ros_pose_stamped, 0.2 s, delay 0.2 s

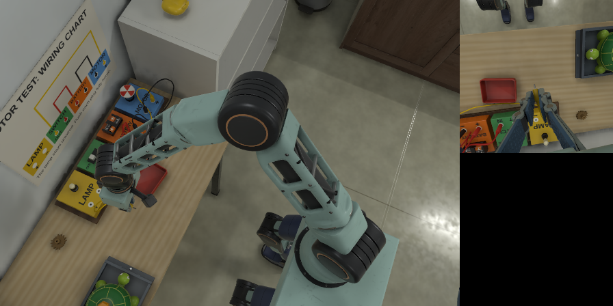R 537 68 116, 6 7 -100, -16 99 6, 12. Base. Camera 237 204 1140, 10 -35 -93, -91 -40 5
pose: {position: {x: 0.5369, y: 0.0678, z: 0.1159}, orientation: {x: -0.078, y: 0.996, z: 0.035, w: 0.031}}
gripper: {position: 0.0116}
base: {forward: 0.0000, left: 0.0000, turn_left: 0.000}

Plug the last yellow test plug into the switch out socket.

pose: {position: {x: 0.5974, y: 0.0115, z: 0.1126}, orientation: {x: -0.124, y: 0.957, z: 0.059, w: 0.257}}
gripper: {position: 0.0000}
base: {forward: 0.0000, left: 0.0002, turn_left: 0.000}
